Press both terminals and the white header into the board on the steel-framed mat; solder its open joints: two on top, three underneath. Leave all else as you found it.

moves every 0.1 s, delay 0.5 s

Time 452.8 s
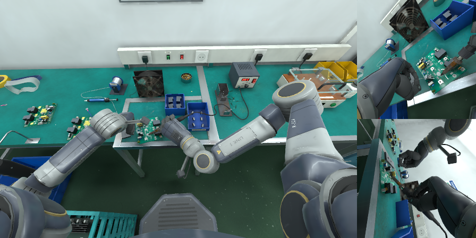C554 R489625335490557581416452524007t526538624i520563626m504556627r488551620l473554609e579569316 L446636335499600496512496401000t518460607i519450608m507455564r490458557l478459552e392607263 E498554

R499506497 L502507499
R498507497 L502509499
R498506498 L502508499
R499503498 L502508499
L502507499
L501504500
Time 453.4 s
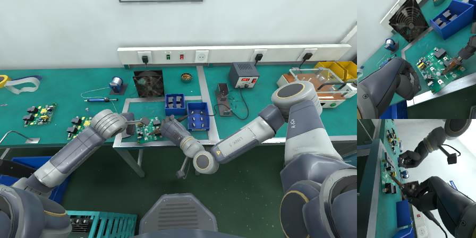C554 R488627334490557581416452524007t526538624i520563626m504556627r488551620l473554609e578571316 L447638335499600496512496401000t518460607i519450608m507455564r490458557l478459552e392608262 E498554

hold
hold
hold
hold
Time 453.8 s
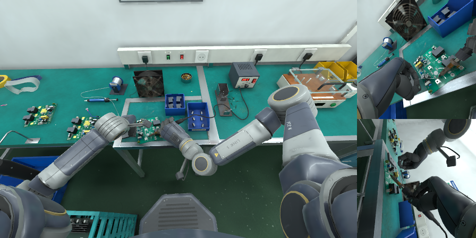C554 R488628334490557582416452524007t526538624i520563626m504556627r488551620l473554609e577573316 L447641335499600496512496401000t518460607i519450608m507455564r490458557l478459552e393609261 E498554

hold
hold
R499502499 L502501499
R498504499e494501502 L503502499
R499503499e495501501 L503502499
R500502499 L502502498
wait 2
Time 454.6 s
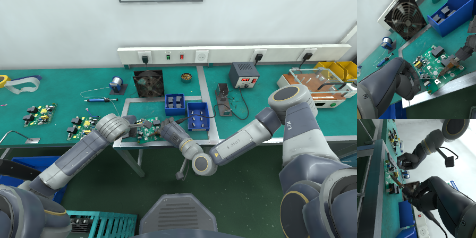C554 R488628334490557582416452524007t526538624i520563626m504556627r488551620l473554609e577573316 L447642335499600496512496401000t518460607i519450608m507455564r490458557l478459552e393609261 E498554

Rt492533483r500500501 L500499500
hold
Rm500488494r500498499
hold
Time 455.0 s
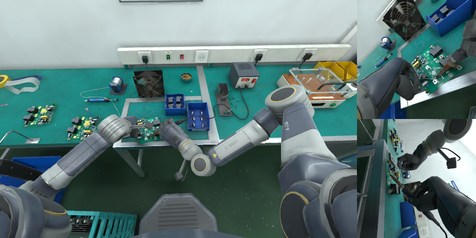C554 R487630334490557582416452524007t526538624i520563626m504556627r488551620l473554609e576574316 L448643335499600496512496401000t518460607i519450608m507455564r490458557l478459552e394610260 E498554

hold
Rm502490495r500499500
R501500499 L500499499
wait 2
L501500499
hold
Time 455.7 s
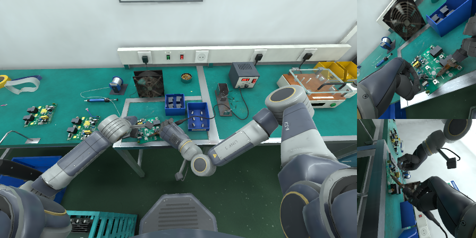C554 R487630334490557581416452524006t526538624i520563626m502556627r488551620l473554609e576574316 L448643335499600496512496401000t518460607i519450608m507455564r490458557l478459552e394610261 E498554

Rm501489494r500498499 L501501499
L501500499
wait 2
R501499498 L501500499
L502501499
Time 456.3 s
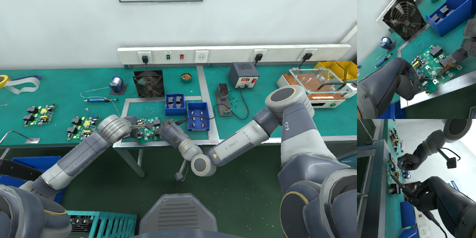C554 R487630334490557582416452524007t526538624i520563626m503557627r488551621l473554609e576574316 L448643335499600496512496401000t518460607i519450608m507455564r490458557l478459552e394610261 E498554

hold
R501499499
hold
L501500499
hold
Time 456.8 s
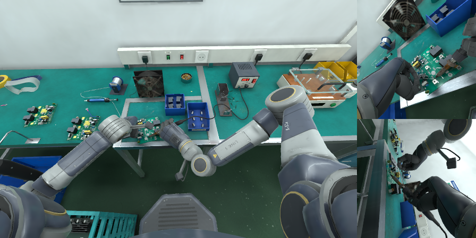C554 R487630333490557581416452524006t526538624i520563626m503556627r488551621l473554609e576574316 L449643335499600496512496401000t518460607i519450608m507455564r490458557l478459552e394610261 E498554

hold
hold
R500500500
R500501500
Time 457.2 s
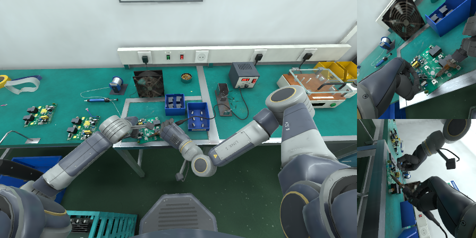C554 R488630333490557581416452524006t526538624i520563626m503556627r488551621l473554609e576574316 L449644335499600496512496401000t518460607i519450608m507455564r490458557l478459552e394610261 E498554

hold
hold
hold
hold
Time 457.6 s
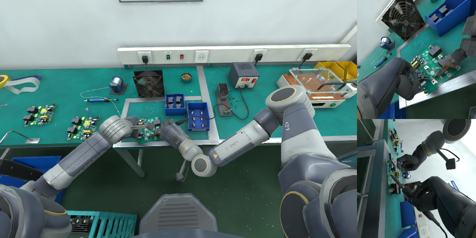C554 R488630333490557581416452524006t526538624i520563626m503556627r488551621l473554609e576574316 L449644335499600496512496401000t518460607i519450608m507455564r490458557l478459552e394610261 E498554

Rm501490495r500499500
hold
hold
hold
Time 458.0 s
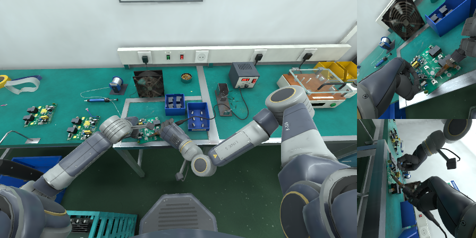C554 R488631334490557582416452524006t526538624i520563626m503556627r488551621l473554609e576574316 L449644335499600496512496401000t518460607i519450608m507455564r490458557l478459552e394610261 E498554

hold
R500499499 L497497500
L494494501
L495493501
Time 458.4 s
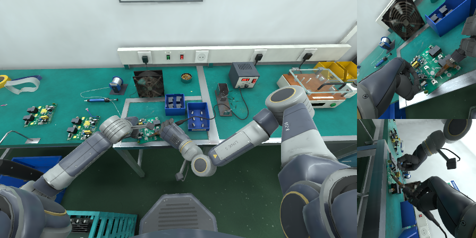C554 R488631334490557581416452524006t526538624i520563626m502556627r487551621l473554609e576574316 L449644335499600496512496401000t518460607i519450608m507455564r490458557l478459552e394610261 E498554

L497494500
hold
R500499499
R501496499
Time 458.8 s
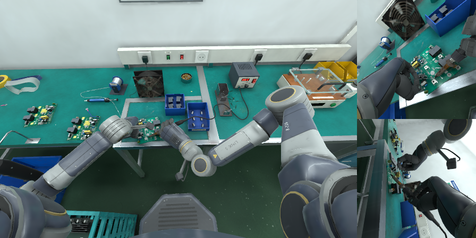C554 R487631334490557582416452524006t526538624i520563626m502556627r487551621l473554609e576574316 L448643335499600496512496401000t518460607i519450608m507455564r490458557l478459552e394610260 E498554

R502493499
R505492500
R506493500
hold
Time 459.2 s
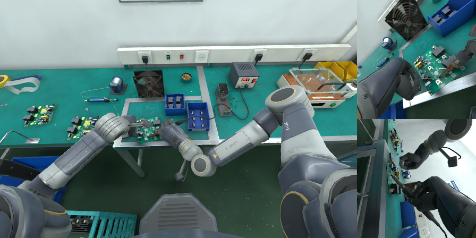C554 R487630334490557582416452524006t526538624i520563626m502556627r487551621l473554609e576574316 L447641335499600496512496401000t518460607i519450608m507455564r490458557l478459552e393609261 E498554

hold
R501499499 L500499499
hold
hold
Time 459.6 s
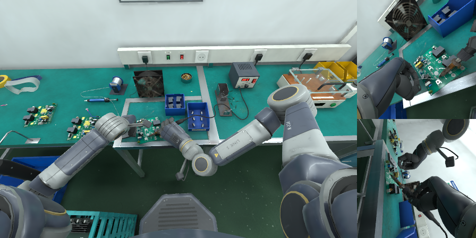C554 R489628334490557582416452524006t525538624i520563626m502556627r487551621l473554609e578572316 L447641335499600496512496401000t518460607i519450608m507455564r490458557l478459552e393609261 E498554

Rt491533482i501480492
hold
hold
Ri498483493m502490495r501497499
hold
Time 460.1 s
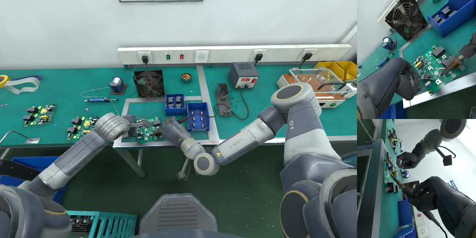C554 R489627334490557581416452524006t525538624i520563626m502556627r487551621l473554609e579571315 L447641335499600496512496401000t518460607i519450608m507455564r490458557l478459552e393609261 E498554

hold
Rt493533483i500481493
hold
R503495499 L501497499
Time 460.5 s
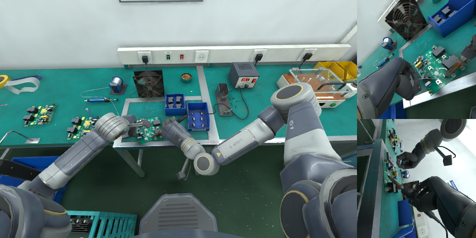C554 R489627334490557581416452524008t525537624i522563626m502557627r487552622l473554609e579571315 L447641335499600496512496401000t518460607i519450608m507455564r490458557l478459552e393609261 E498554

R507487500 L500492499
R515480500e514478497 L500489499
R523477500e525474491 L499489499e496494506
R532475501500501500500e540477479 L497489500
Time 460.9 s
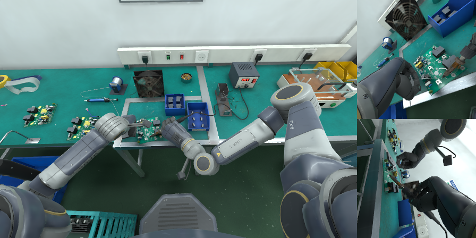C554 R489627334490557581416452524007t525538624i522563626m502557627r488552622l473554609e579571315 L447641335499600496512496401000t518460607i519450608m507455564r490458557l478459552e393609261 E498554

R539472502499502501500e548469470 L495489500e498496503
R540475505497504504500e541467468 L494490500e496496500
R535483508494508507500e531475472 L492492501e495496499
R527491510491512509500 L491494502500501499500e495496497
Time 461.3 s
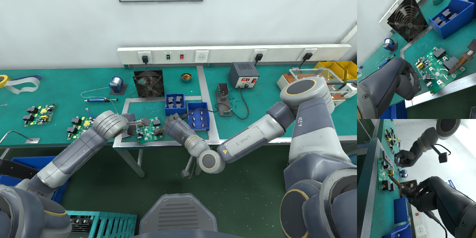C554 R494621334490557581416452524007t525538624i523563626m502557627r488552622l473554609e582566315 L447638335499600496512496401000t518460607i519450608m507455564r490458557l478459552e393608262 E498554

R521496511490513509500 L490494502
R519498511491512509500t493533483i498482494m502489495r501495498 L490494501501500499500
R519498510491512509500 L491495501
R519498510491513509500 L491494501
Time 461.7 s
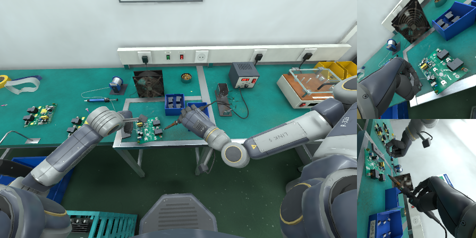C554 R512611336493561579420449532007t525538624i523563626m502557627r488552622l473554609e603551300 L444633336499600496512496401000t518460607i519450608m507455564r490458557l478459552e390606263 E498554

R518498511491513509500i499481493m501488494e507495491 L490494501500500499500
R518498511491512510500e506492490 L490495501500501499500
R519498511491512510500 L490495501
R519498510491512509500t494533483m502490495 L490494501
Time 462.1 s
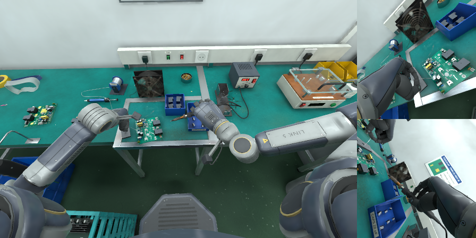C554 R520610340497570571434445551007t525538624i522564626m503557627r488552622l473554609e608550295 L440631337500600496512496401000t518460607i519450608m507455564r490458557l478459552e389605261 E498554

R519498510491512509500 L491494501500500499500
R519499511491513509500 L490495501
R520499511491513509500e503489492 L490495501
R520498511491512509500e501487492 L490494502501501499500
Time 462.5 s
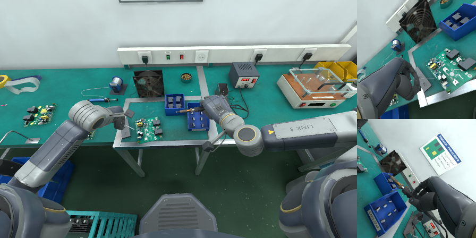C554 R529610346498580560456446572007t525538624i521563626m501557627r488552622l473554609e612547288 L435629338501600497511496401000t518460607i519450608m507455564r490458557l478459552e387603258 E498554

R519498511491512509500e504492491 L490494501
R519499510491512509500e506500490 L490495501
R520499510491512509500e505499490 L491495501
R520498511491512510500e502498492 L491494501500500499500
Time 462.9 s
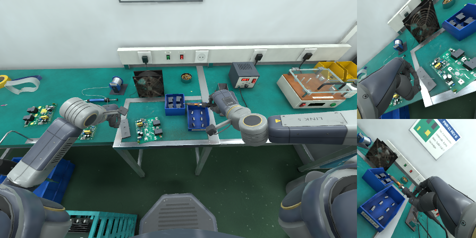C554 R537610350496588548479452585007t525538624i521563626m502557627r488552622l473554609e614544284 L431627339502600496511496401000t518460607i519450608m507455564r490458557l478459552e386602257 E498554

R520498511491513509500e504501493 L490494501
R519499510491512509500e502500495 L490494501
R520499510490512509500e502498495 L490495501
R520499511490513509500e504505496 L491495501500501499500
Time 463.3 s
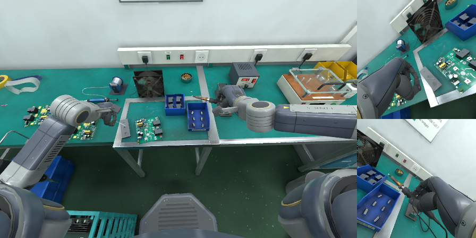C554 R546610355491593536501464593007t525538624i521563626m502557627r488552622l473554609e616542280 L427624340503600497510497401000t518460607i519450608m507455564r490458557l478459552e384601255 E498554

R520499510491512510500 L491495501
R520500510491512510500 L493496501
R520499510491513509500
R520498510491512509500
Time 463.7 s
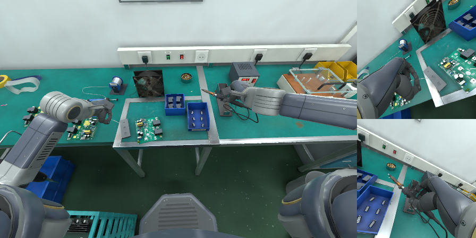C554 R554609359483595525523479595007t525538624i521563626m502557627r488552622l473554609e617541276 L423622341504600497510497401000t518460607i519450608m507455564r490458557l478459552e383599254 E498554

R520499510491512509500
R520500510491512509500e498498504
R520500510491512509500
R520499510490513509500
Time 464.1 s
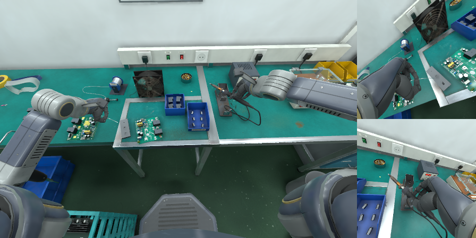C554 R563610364473595516543497590007t525538624i521563626m502557627r488552622l473554609e618542276 L420621341505600497509497400000t518460607i519450608m507455564r490458557l478459552e382598254 E498554

R519499510490513510500
R516501509492512510500
R511503507494513509500
R501506504496514509500
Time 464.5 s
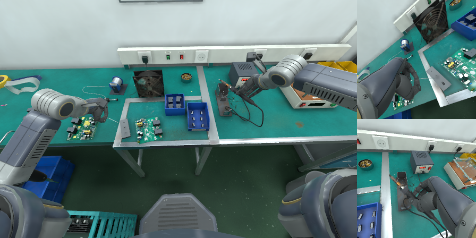C554 R571610368462592509558516580007t525538624i521563626m502557627r488552622l473554609e617542277 L420621341505600497509497400000t518460607i519450608m507455564r490458557l478459552e382598254 E498554

R490509502498515510500e497506508
R483512500500515510500t495532483e498504505
R480512499501515509500
R481511499501514508500
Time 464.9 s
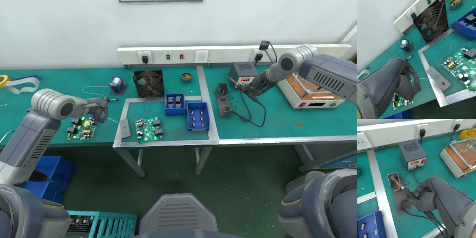C554 R577610372451587506566534567007t525538624i521563626m502557627r488552622l473554609e617545279 L420621341505600497509497400000t518460607i519450608m507455564r490458557l478459552e382598253 E498554

R483511499500513508500 L500499499
R488513499500510506500
R493516499500506504500
R497516499
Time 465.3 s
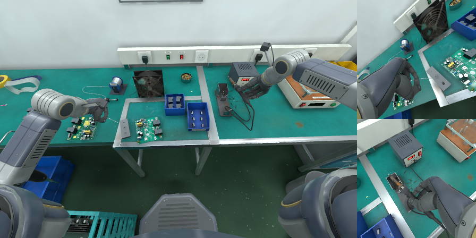C554 R571615374440578518574547548007t525538624i521563626m502557627r488552622l473554609e616548282 L420621341505600497509497400000t518460607i519450608m507455564r490458557l478459552e382598254 E498554

R499513499e498505504
R500507499
hold
hold
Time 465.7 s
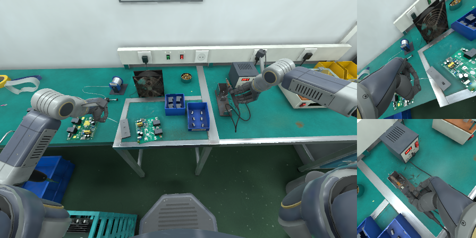C554 R565621374436572527576554537007t525538624i521564626m502557627r488552622l473554609e615552283 L420621341505600497509497400000t518460607i519450608m507455564r490458557l478459552e382598254 E498554

R500499499
hold
hold
R500505499504500501500t495532484m502489495r501495497
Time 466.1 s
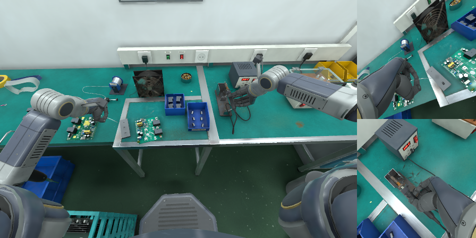C554 R565625374436572527576554536007t525538624i521564626m502557627r488552622l473554609e615554284 L420620341505600497509497400000t518460607i519450608m507455564r490458557l478459552e382598254 E498554

R500511499507500502500
R500513498507500502500
R499513498506500502500
R498512499505499502500r500497498
R499510499
R501510499501500500500e499506501
R500510499e498505503
